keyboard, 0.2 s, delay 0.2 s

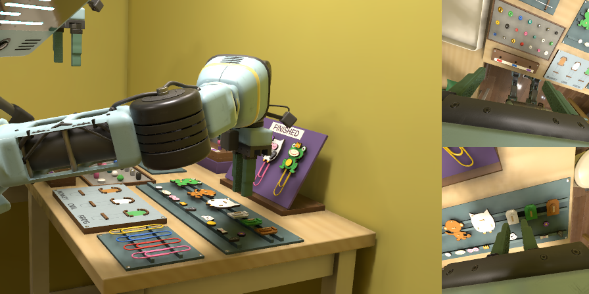R 56 287 1021, 0 100 0, 48 0 -88, 22. L -363 82 1339, 0 100 0, 57 0 -82, 110. Base. Camera 346, 1 20 98, 100 -5 0

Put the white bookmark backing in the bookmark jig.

-
